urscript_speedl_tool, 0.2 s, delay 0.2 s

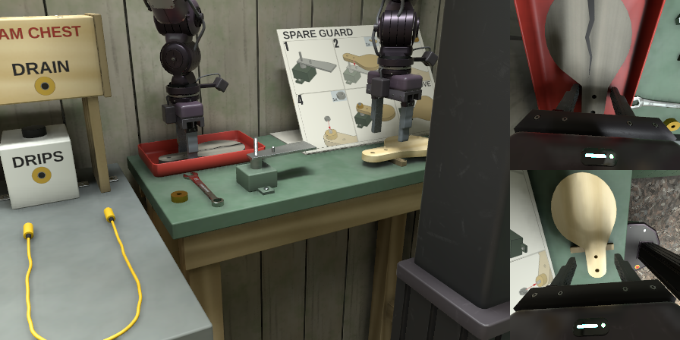R 279 263 927, 0 100 0, 46 -1 -89, 70. L -151 312 937, 0 100 0, 43 0 -90, 58. Base. Camera 330, -1 35 94, 100 2 0

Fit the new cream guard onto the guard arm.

speedl(in_tool([0.000, 0.003, 0.066, 0.00, 0.00, 0.00]), a=5) # right
rq_move(93) # right
speedl(in_tool([-0.001, 0.001, -0.104, 0.00, 0.00, 0.00]), a=5) # left
rq_move(121) # left
set_base([0.000, 0.000, 0.00])
